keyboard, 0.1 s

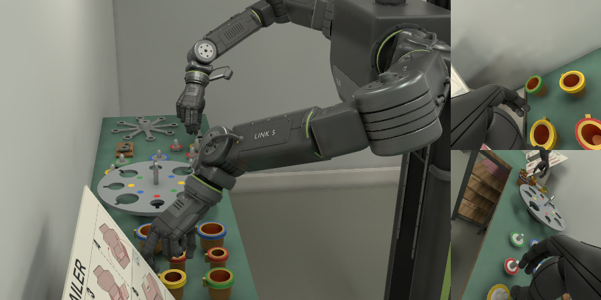R -76 571 1480, 0 100 -1, -28 -1 -96, 24, tips 13 21 104, 20 58 105, 5 58 105, -8 34 55, -17 33 50. L -85 555 840, 0 100 -1, 84 0 54, 52, tips 13 -7 105, 20 -72 106, 5 -72 105, -8 -34 56, -17 -33 50. Base. Camera 1419, 0 39 92, 100 -1 0

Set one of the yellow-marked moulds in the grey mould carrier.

R> f3 w3
